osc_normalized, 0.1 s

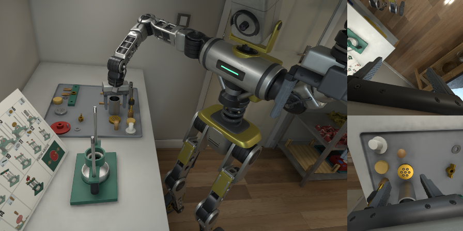R 306 -408 94, 0 0 -100, 93 -36 0, 72. L 415 342 535, 0 0 -100, 0 100 0, 110. Base. Camera 813 385 739, -62 -53 -57, -72 67 17

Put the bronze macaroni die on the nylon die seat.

[-0.002, 0.001, -0.080, 0.000, 0.000, 0.000, -0.31, 0.000, 0.000, 0.000, 0.000, 0.000, 0.000, -1.00, 0.000, 0.000, 0.000]
